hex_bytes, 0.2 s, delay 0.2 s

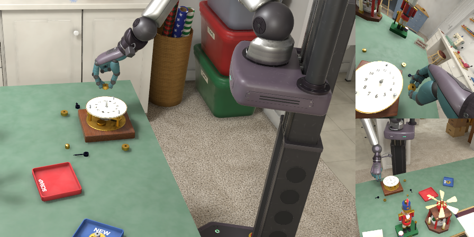R -148 864 1528, 0 100 -1, -100 0 9, 13, tips 15 32 124, 24 62 125, 6 59 125, -10 43 56, -22 42 50. Base. Camera 977, 6 54 84, 99 -11 0

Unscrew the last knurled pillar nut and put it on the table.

7E086C8567EC7F9BE2FFD800800800800800800800800800800800800800800800800800800
